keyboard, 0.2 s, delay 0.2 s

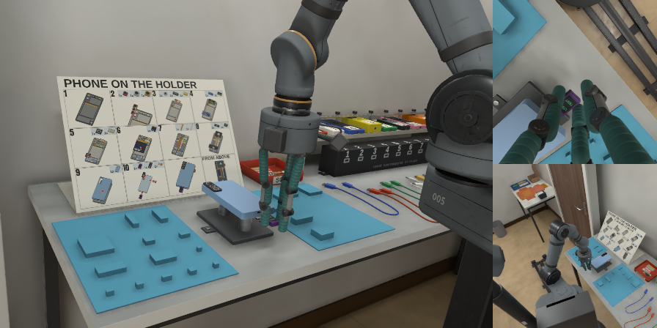R 86 321 705, -1 100 1, 56 1 -83, 24. Base. Camera 390, 3 30 95, 100 -10 0

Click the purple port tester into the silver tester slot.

> a2 r1 w4 x2
